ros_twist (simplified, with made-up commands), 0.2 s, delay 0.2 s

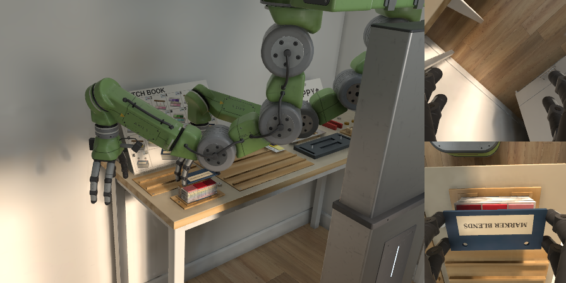R 410 199 81, 0 -1 -100, -3 100 -1, 116, tips 19 -66 147, 18 66 147, -18 66 147, -18 -66 147. L 381 510 144, 0 0 -100, -72 69 0, 126, tips 18 72 147, 18 -72 147, -18 -71 147, -18 71 147. Base. Camera -585 902 711, 73 -56 -39, -59 -81 4

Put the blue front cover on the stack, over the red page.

right_twist: {linear: {x: 0.000, y: -0.001, z: -0.006}, angular: {x: 0.04, y: 0.00, z: -0.01}}
right_gripper: {position: 0.102}
right_thumb: {thumb_x: 0.000, thumb_y: 0.000, thumb_z: 0.000}
right_index: {index_x: 0.000, index_y: 0.000, index_z: 0.000}
right_middle: {middle_x: 0.000, middle_y: 0.000, middle_z: 0.000}
right_ring: {ring_x: 0.000, ring_y: 0.000, ring_z: 0.000}
left_twist: {linear: {x: 0.000, y: 0.000, z: 0.000}, angular: {x: 0.00, y: 0.00, z: 0.00}}
left_gripper: {position: 0.126}
left_thumb: {thumb_x: 0.000, thumb_y: 0.000, thumb_z: 0.000}
left_index: {index_x: 0.000, index_y: 0.000, index_z: 0.000}
left_middle: {middle_x: 0.000, middle_y: 0.000, middle_z: 0.000}
left_ring: {ring_x: 0.000, ring_y: 0.000, ring_z: 0.000}
cmd_vel: {linear: {x: 0.000, y: 0.000}, angular: {z: 0.00}}
